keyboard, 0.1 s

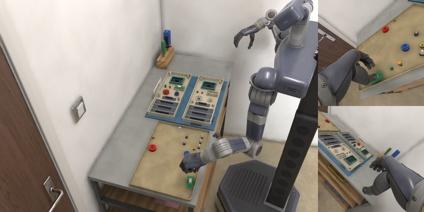R 474 997 1657, -21 97 -14, -98 -21 0, 66, tips 14 6 125, 21 87 126, 4 87 125, -12 88 122, -28 89 109. L 90 1152 849, -6 100 2, 97 6 -25, 20, tips 15 -29 125, 24 -64 125, 6 -64 125, -10 -40 66, -21 -39 59. Base. Camera 1228, -3 66 75, 100 5 0

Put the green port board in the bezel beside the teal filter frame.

L> a1 f10 s6 q2
